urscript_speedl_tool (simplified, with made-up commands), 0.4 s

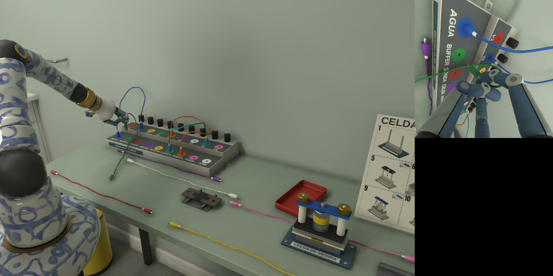R -367 505 1319, 50 68 53, 47 -73 49, 8, tips 0 21 117, 7 -4 139, -7 -3 139. Base. Camera 626, -2 41 91, 100 5 0

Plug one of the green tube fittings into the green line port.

speedl(in_tool([0.004, -0.056, 0.044, -0.09, 0.00, 0.00]), a=5)
rq_move(231)
set_thumb([0.000, 0.000, 0.000])
set_index([0.000, 0.000, 0.000])
set_middle([0.000, 0.000, 0.000])
set_base([0.000, 0.000, 0.000])
